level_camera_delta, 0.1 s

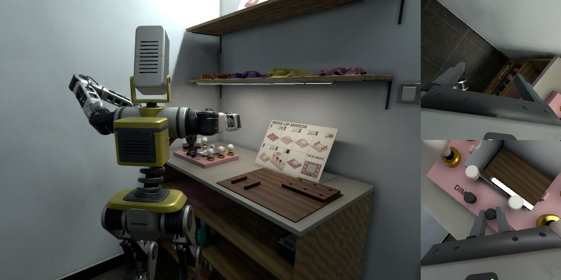R -113 440 1506, 3 86 52, 100 0 -5, 23. L -467 324 1377, -30 94 16, 48 0 88, 110. Base. Camera 493, 0 22 97, 100 1 0

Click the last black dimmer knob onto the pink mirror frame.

R500499500501500500515 L500500499 B500500500
